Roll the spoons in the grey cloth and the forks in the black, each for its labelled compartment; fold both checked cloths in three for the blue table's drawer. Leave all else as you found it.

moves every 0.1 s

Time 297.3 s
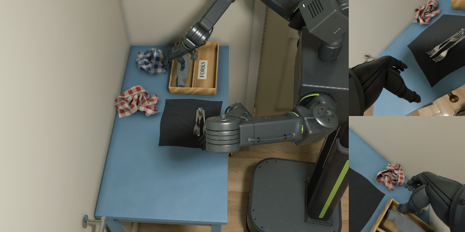C553 R476799532499600500401499511047t513511605i518569605m503571605r489571602l477571592e553728576 L510823456507600500600493497074t513503605i517417606m503417605r489417602l476417588e513729401

R530520488t500501500i500498500 L499506508i500502499m500505500r500504500l500501501
R531521487t500504500i500497500r500497500l500498500 L499506508500502502500t500496500i500503500m500505500r500504500l500504502
R533522486t500497500m500497500 L499507509t500496500m500505500r500504500l500506503
R533523486t500499500i500498500m500497500r500497500l500498500 L499506509501502502500i500504500m500505500r500504500l500504502
R534523486500499499500i500499500r500499500 L499507509501501502500t500497500i500503500m500505500r500505500l501504502
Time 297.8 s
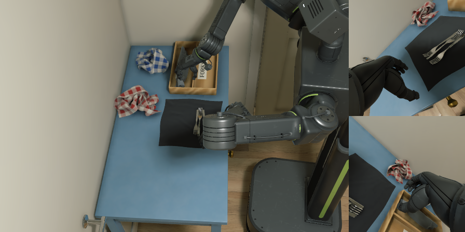C553 R488808527499600500401499510040t513514605i518565605m503566605r489566602l477568592e554732579 L510826460505600500600495495060t513497605i517423606m503425605r489424602l476422591e511732405

R534523486t500501500i500498500m500497500r500498500l500498500e498511502 L499507509501501502500t500497500i500506500m500505500r500505500l501504501
R534523486t500505500i500497500m500499500e497512501 L499507509500501502500t500497500i500504500m500504500r500505500
R533523487t500501500i500499500m500499500r500499500e497513501 L499506509500501502500t500497500i500507500m500505500r500505500l500505500
R531521487499499500500t500503500i500498500m500499500r500498500l500498500e496514499 L498506509500501502500t500497500i500503500m500504500r500505500l500505500
R529520488t500508498i500495499m500496499r500497500l500497500e496515499 L499506508500501502500t500497500i500504500m500505500r500505500
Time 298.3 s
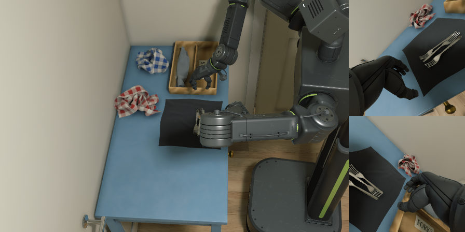C553 R502818521500600500400500510035t513516605i518563606m503564605r489564602l477566592e553737580 L509829464503600500600497493049t513493605i517430606m503432605r489431602l477430592e510735410

R526517489t500502500i500498500m500497500 L499505507500502502500t500496500i500504500m500504500r500504500l500504500
R524516490t500505499i500497499r500497500l500497500 L499504506t500493500m500505500r500505500l500504500
R520513491t500497500i500501500r500499500l500499500 L499504505t500496500i500505500m500504500l500504500
R517511493t500501500i500499500r500498500l500498500 L500503504500501501500t500496500i500505500m500505500r500505500l500504500
R512508495t500505499i500497500m500498499 L500502503t500496500i500506500l500504500
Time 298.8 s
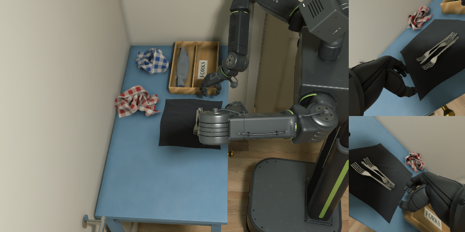C553 R511825517500600500400500509028t513520604i518560605m503561605r489561602l476563592e552743579 L508831467501600500600499492037t513487605i517436606m503439605r489438602l477435592e509737413

R509505497t500500501i500499501m500498500 L501501502t500495500i500505500l500504500
R505503498t500505500i500497500m500497500 Lt500495500
Rt500497501i500501500m500499500 L501500500t500497499i500503499m500501500
R501500499 Lt500498500i501500500m500500501
Lm500500501
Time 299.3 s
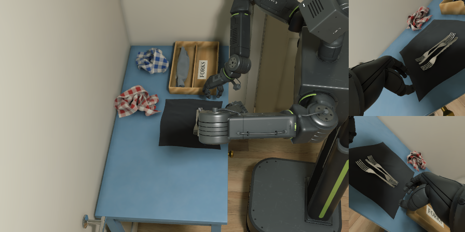C553 R513826517500600500400500509024t513521604i518558605m503558605r489560602l476561592e551744579 L508831467500600500600500491027t513481604i517442605m503441605r489440602l477439592e509738414

Li500499500m500500499
Lm500500499
R502501500 L501500499
R502504500 L502502499501500501500
R504509500501500501500 L504504499
R505513501 L505507499500500502500e498506505
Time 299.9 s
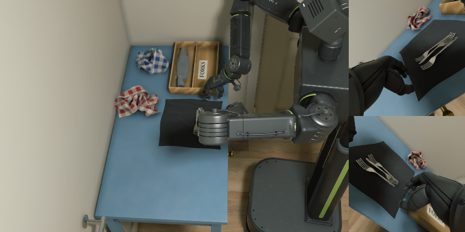C553 R514828517499600500400499509026t513520605i518559605m503559605r489560602l476561592e551745579 L508832467499600500600501491027t513481605i517441605m503441605r489440602l477439592e508738413

R506517501500499502500 L506509499500500502500e498508507
R506520501500499502500 L506511499500500502500e498509508
R505520501500500502500 L506511499500500502500
R505518501 L505511499
R503516500500500501500 L503510499
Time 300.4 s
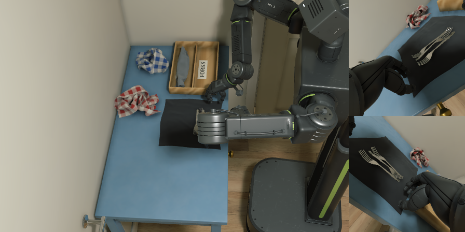C553 R515836517497600500400497509026t513520605i518559605m503559605r489560602l476561592e551752579 L510837467497600500600503491027t513481605i517441605m503441605r489440602l477439592e508742416

R502514500 L502510499
R501512500 L501511499
R501511500 L501511500
R501509500 L501509500
R501507499 L501507500
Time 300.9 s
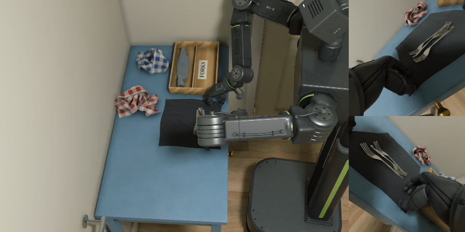C553 R516841517497600500400497508026t513520604i518559605m503559605r489560602l476561592e550756578 L510841467497600500600503491027t513480605i517441605m503441605r489440602l477439592e507747417

R501504500
hold
R500503500
Lt500501500
hold
Rt501498500 L500503499500500501500
hold
Rt501498501
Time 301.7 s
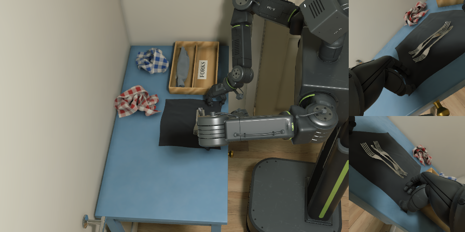C553 R516841517497600500400497508026t512520604i518559605m503559605r489560602l476561592e550756578 L510841467497600500600503491026t513480604i517441605m503441605r489440602l477439592e507747417

Rm500501500r500497500l501497500 Lr500503500l500502500
R500503500t501503500i500498500m500499500r500494500l501494500 L499503500t500496500i500502500m500501500r500506500l500505500
R499503500t501508498i500495499m500498499 L498503500t500491498i500504499m500502499r500505500
Rt501513496i499493498m500496499l500496500 Lt501486497i500507499m500503500
R497503500t501509498i500496499e501504501 L497503499t501490498i500504499m500502500r500502500l500502500
Rt501508498i500496499m500497500r500499500e502506501 L497502499t501491498i500505499m500503500l500502500
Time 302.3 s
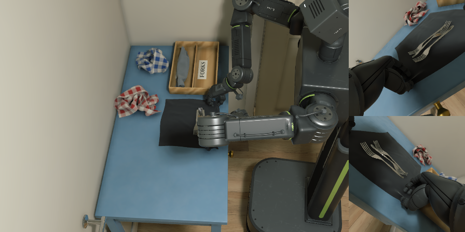C553 R515842517497600500400497508011t513530601i517553603m503555604r489554602l477555592e550756578 L510842467497600500600503491011t513470602i517447604m503445604r489446602l477444592e507747417

R499501500t501505499i500497500m500498500r500498500l500498500 Lt501494498i500504499m500503500r500503500l500503500
Rt501505499i500498500 L499501500t500494499i500504500
R499501500i500498500m500498501r500498500l500498500 Lt500496499i500503500m500502500r500503500l500502500
Rt500503500i500498500r500498500l500498500 L499501500t500497500i500503500l500502500
R499501500i500497500m500498501r500498500l500498500 L499501500t500497499i500503499m500502500r500503500l500503500
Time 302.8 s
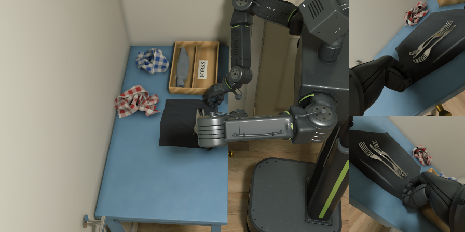C553 R514842517497600500400497508002t514536601i518549603m503552603r489551602l477553592e551757578 L509842467496600500600504491000t514463601i517452603m504449604r489450602l477448592e507747417

R499501500t500503500m500498500r500497500l500497500
R499501500i500497499m500498500r500497500 L499501500t500497499i500503499m500502500r500503500l500503500
R499501500t500503499m500498500r500497500l500497500 L499500500i500502500
Rt500503499i500497500 L499500500
Li500502500
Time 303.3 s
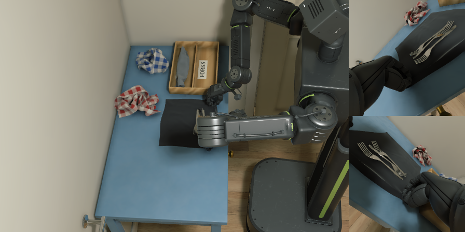C553 R514842517497600500400497508000t514537601i518547603m503549603r489547602l477549592e550757578 L508842467496600500600504491000t513462601i517453603m504451603r489453602l477451592e507747417

Rt500503499m500499500r500499500 Lt501497499m500501500r500501500l500501500
R500501500t500504498i500497499m500498500r500498500l500499500 Li500503499
Rt500505498l500498500 Lt501496499
hold
Lm500501501r500501500l500501500
Rm500499500
Lt501496498m500501500
R500500500500500499500 L500499499500500499500t501495498i500504499
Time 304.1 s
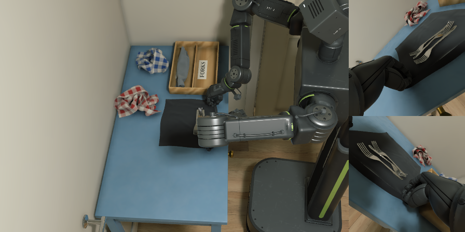C553 R513842517497600500400497508000t513537601i518546603m503547604r489545602l477546592e550757578 L508842467496600500600504491000t513462601i518454603m504453604r489455602l476453592e507747417

R500498500500500498500m500499500 L499497499500500497500e501494499
R499495501500500495500i499497499 L498494499500500495500e501490494
R498491500500500493500r500499500e500490501 L498491500499500493500m500501500r500501500e501488489
R497488500499501491500t501504499m500499500e501489502 L498488500499500491500l500501500e502489485
R497487500499500490500i500496499l500499500e502490501 L498488500499500490500t499509504i500496502m500497502e503491485
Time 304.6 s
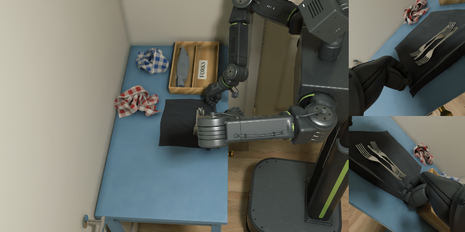C553 R513839518504600500400504508000t513539601i517546604m503547604r489544602l477546592e550754578 L507839467504600499600496491000t514461601i518453604m504454603r489455602l476453592e508744414

R498488500499500491500e502492502 L498489500500500491500t499505504i500501502m500502502r500504500l500505500e503494485
R499490499499500493500t501504499i500495499e499493500 L498491500500500493500i500502501r500502500l501502500e502496485
R499493499500500495500m500498500r500499500 L499493500t500498501i500506500m500505500e502500491
Rt501505498l500499500 L500496500500500498500t500498499i499503499m500501499
R500499500500500499500i500494498 Lt501491497i499506498m500502499
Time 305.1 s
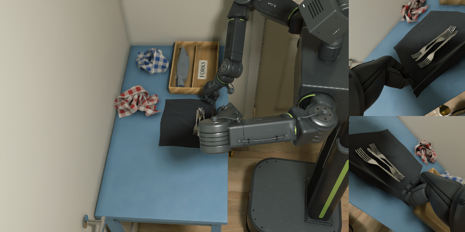C553 R512836518514599499401514509000t513539601i517546604m503546604r489544602l477545592e551751579 L507836467513599499599487491000t513465605i518455606m504456605r489458602l477456592e509742409

R501499500t501506498m500498499r500499500l500499500 Lt501486495i499508497m500503499
Lm500504499
Rr500499500 Lt501497499i500503499m500501500
Rm500497499r500499500l500499500
Ri499494498 Li500504499
Li500503499
Rt501506498 L501499500500500501500t501500500i500501500m500499500r500498500l499498500
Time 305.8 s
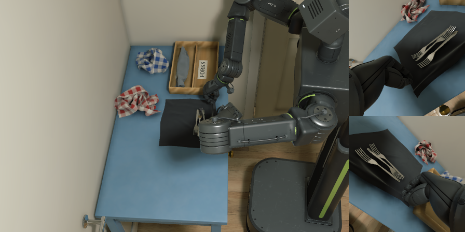C553 R512836518514599499401514509000t513539602i518545605m503545605r489542602l476544592e551751579 L507836467514599499599486491000t512463604i518456606m504457605r489458602l477456592e509742409

Rr500499500 Lt500504500i500496500m500496500r500495500l500495500
L502500500500500502500t500508500i500493500m500493500r500491500l500494500
Rt501507497i500493497l501499500 L502500500500500503500t500505500i500497499m500496500r500495500
L503500500501500504500t500508500i500494499m500494500r500493500l500494500
L503500501501500505500t500504500i500497500m500497500r500497500
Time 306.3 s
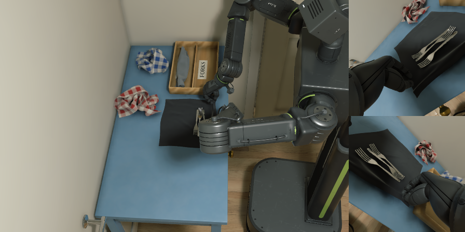C553 R512836518514599499401514509000t513539602i518545605m503545605r489541602l477543592e551751579 L507836467510599499599490491007t512470604i518451605m503451605r489450602l477449592e509743409

Rm501497499 L503501501501500506500t500506500i500494500m500494500r500494500l500494500
L503501501500500506500r500497500
L503501500500500506500t500506500i500495500m500494500r500495500l500494500
L503501500500500505500l500496500
Rt501507497 L502501501501500505500t500505500i500495500m500495500r500495500l500495500
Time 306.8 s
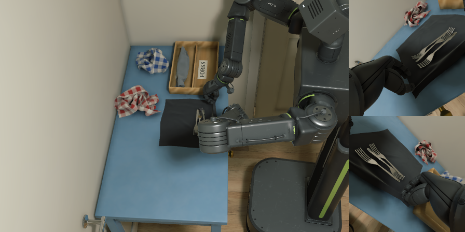C553 R512836518514599499401514509000t513539602i518545605m504545605r489541602l477543592e551751579 L508836468502600500600498491022t512478604i518444605m503443605r489443602l477441592e508745411

L502502500
L502502500500500503500t500505500i499495500m500496500r500495500l500495500
L502503500m500497500
L501504500i500498500
L501507500i500499500
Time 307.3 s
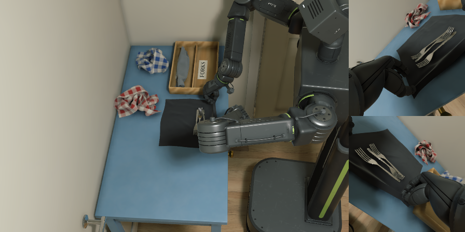C553 R512836518514599499401514509000t513539602i518545605m504545605r489541602l477543592e551751579 L508838468498600500600501491033t512483604i517438605m503438605r489437602l477436592e508747412

L501509499
L501510499e499506503
L501509500e500507504
L501507500e500505505
hold
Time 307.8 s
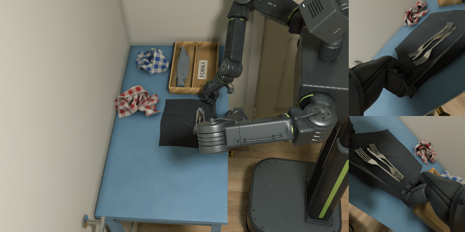C553 R512836518514599499401514509000t513539602i518545605m504545605r489541602l477543592e551751579 L508841468498600500600502491033t512484604i517438605m503438605r489437602l477435592e508750414

Lt501500501
hold
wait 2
Lt501499500i500501500m500501500r500502500l500501500
Lt501496500i500502500r500506500l500506500
Lt502491498i500505499m500502499
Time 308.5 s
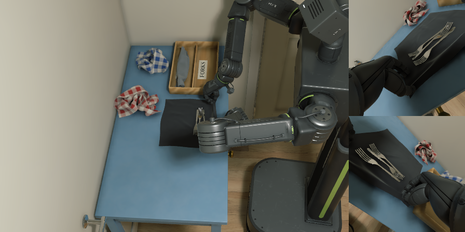C553 R512836518514599499401514509000t513539602i518545605m504545605r489541602l477543592e551751579 L508841468499600500600501491032t512483604i517438605m503438605r489439602l477437592e508749414

Lt502485497i500507499m500504499
Lt502485497i500507499r500502500l500502500
Lt501489498m500503500r500502500l500502500
Lt500494499i500505499m500503500r500503500l500503500
Lt500499500i500503500r500503500l500503500
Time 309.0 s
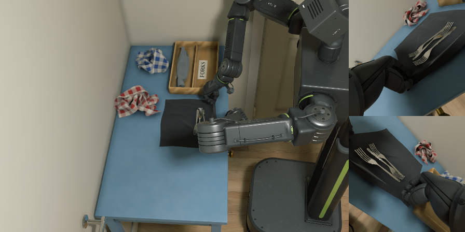C553 R512836518514599499401514509000t513539602i518545605m504545605r489541602l477543592e551751579 L508842468498600500600502491010t514467601i517446604m503443604r489444602l477443592e508750414

L501501499t500502501i500501500r500504500l500504500
Lt500503502m500501501
Lt500503502m500501501
Lt500501501m500501501r500502500l500502500
Lt500496499i500503500m500503500
Lt500493497i500505499m500504499r500502500l500502500
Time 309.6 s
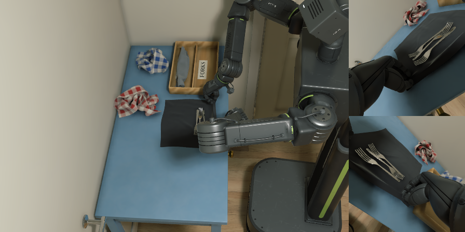C553 R512836518514599499401514509000t513539602i518545605m504545605r489541602l477543592e551751579 L508841468498600500600502491008t514468603i517447604m503446604r489449602l476447592e508750414

Li500505499
Lt500495498i500504499m500503500r500502500l500502500
hold
Li500503500
Lt501496499m500501500r500501500l501501500
Li500504499
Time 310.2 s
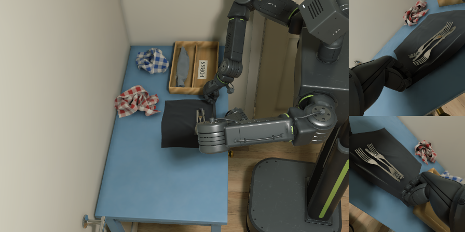C553 R512836518514599499401514509000t513539602i518545605m504545605r489541602l477543592e551751579 L508842468498600500600502491000t514463601i518451604m504451604r489452602l477450592e508750414

Lm500501500r500501500l500501500
Lt501495499i500505499m500502500r500502500l500502500
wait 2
Lt500494498i499506499m500502500r500501500l500501500
Lr500501500l500501500
Lr500502500
Lt501492497i500507498m500502500l500502500
hold
Lr500501500
Lr500501500l500501500
L501500499500500498500i500508497m500501499
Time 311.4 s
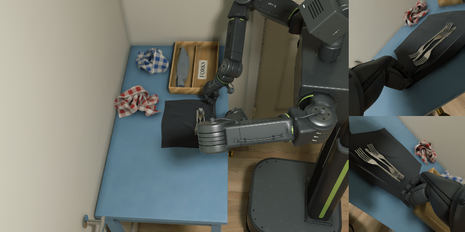C553 R512836518514599499401514509000t513539602i518545605m504545605r489541602l477543592e551751579 L508841468498600500600502491000t513463602i518452605m504454604r489456602l477455592e508750414

L500497499500500496500
L499493499500500494500
L498490499499500492500t501492497m500501500
L499488499499500491500
L499488500499500491500
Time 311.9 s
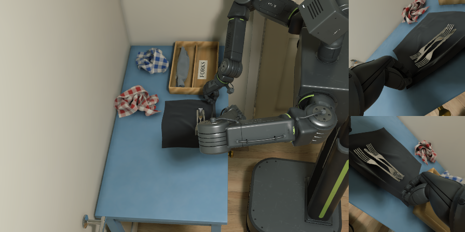C553 R512836518514599499401514509000t513539602i518545605m504545605r489541602l477543592e551751579 L507838468508600499599492491000t513462602i518452605m503455604r489457602l477455592e508746411

L499489500500500493500r500501500
L499492500500500495500t501492497l500501500e502496493
hold
hold
hold
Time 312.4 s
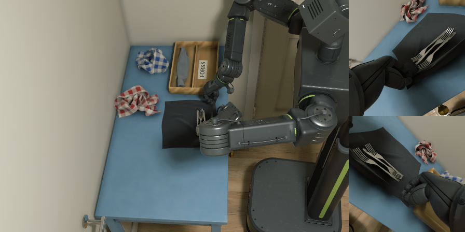C553 R512836518514599499401514509000t513539602i518545605m504545605r489541602l477543592e551751579 L507836468514599499599486491000t513462602i518452605m503455604r489457602l476456592e509743408

R499498500500500498500 L500498499500500498500
R497496500500500495500 L498496499499500495500e501500491
R493494500499500492500 L495494499499500491500e502502486
R490492500499500489500 L493493499499500488500e503505483
R488492501499500487500 L492494500499500487500e503507484
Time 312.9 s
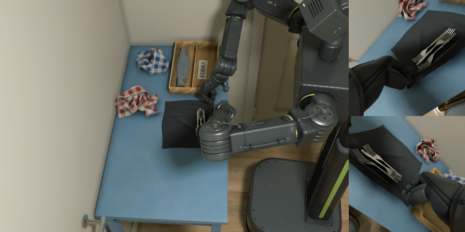C553 R510834518524597498403524508000t513539602i518545605m504545605r489541602l477543592e550748577 L506834468524597498597476492000t513462602i518452605m503455604r489457602l476456592e509744405

R487493501499500486500 L491494500499500486500e503506487
R488495501499500486500 L490496501499500487500e501501495
R487497501499500487500 L489498501500500487500e500499500
R487499501499500488500 L489499501499500488500e499500503
R487501501499500488500 L488501500499500488500m500501499
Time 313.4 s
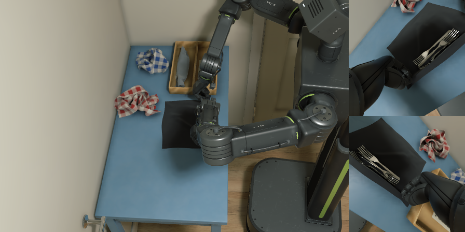C553 R505833518542591497410542508000t513539602i518545605m504545605r489541602l477543592e546745573 L502833468542591496590458492000t513461602i518452605m503455604r489457602l476456592e510745402

R487502501499500488500 L488501500499500488500
R487502501499500489500 L488502500499500489500m500501500
R487503501499500490500 L489502500499500489500
R488503501499500490500 L490503500499500490500
R488505501499500491500 L490505500499500490500
